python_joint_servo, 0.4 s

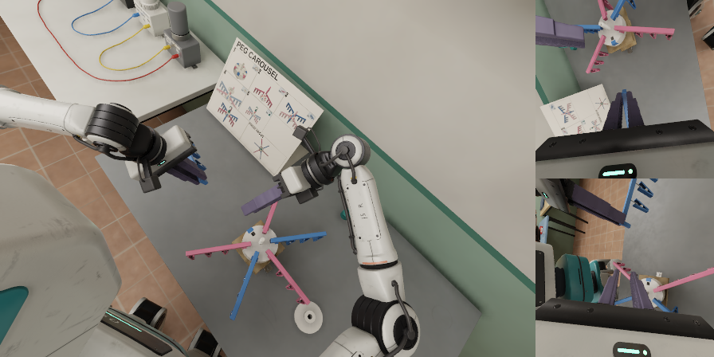R joints 85 34 -66 76 -57 103 -4, 443 -100 266, -41 52 -75, 68 -37 -63, 26. L joints 102 39 -84 116 -92 77 -48, 462 57 249, 34 -30 -89, -72 53 -45, 11. Torso joints 355. Base. Camera 209 -156 832, 50 8 -86, 40 -90 14
right.servo_j([1.482, 0.598, -1.156, 1.327, -0.987, 1.806, -0.070])
right.gripper.move(0.026)
left.servo_j([1.773, 0.675, -1.459, 2.023, -1.605, 1.344, -0.831])
left.gripper.move(0.011)
torso.move(0.355)
base.move(0.000, 0.000, 0.000)

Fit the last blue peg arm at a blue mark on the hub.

right.servo_j([1.545, 0.878, -1.235, 1.658, -1.069, 1.846, -0.233])
left.servo_j([1.777, 0.361, -1.516, 1.814, -1.566, 1.437, -0.660])
left.gripper.move(0.000)
